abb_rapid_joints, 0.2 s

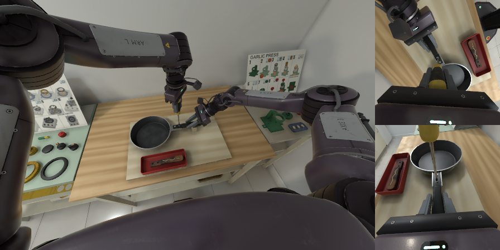R joints 82 46 -110 82 -30 37 -132, 543 -104 71, 0 77 -64, 100 0 0, 28. L joints 121 -9 -129 70 -58 43 -133, 543 -50 212, 1 0 -100, -83 56 -1, 29. Torso joints 730. Base. Camera 129 -17 632, 58 -11 -80, -19 -98 0
T_ROB_R: MoveAbsJ [82.4,45.9,-109.9,81.7,-29.5,36.8,-132.4], vmax, fine, tool0;
T_ROB_R: g_MoveTo 27.9;
T_ROB_L: MoveAbsJ [121.4,-9.0,-128.7,69.8,-57.9,42.8,-133.2], vmax, fine, tool0;
T_ROB_L: g_MoveTo 28.6;
Set_torso [730.1];
Set_base [0.0,0.0,0.0];

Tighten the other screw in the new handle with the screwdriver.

T_ROB_R: MoveAbsJ [82.2,45.8,-109.9,81.6,-29.4,36.8,-132.4], vmax, fine, tool0;
T_ROB_R: g_MoveTo 0.0;
T_ROB_L: MoveAbsJ [119.9,-8.7,-125.9,67.6,-62.8,41.5,-120.6], vmax, fine, tool0;
T_ROB_L: g_MoveTo 0.0;
Set_base [0.0,0.1,0.0];
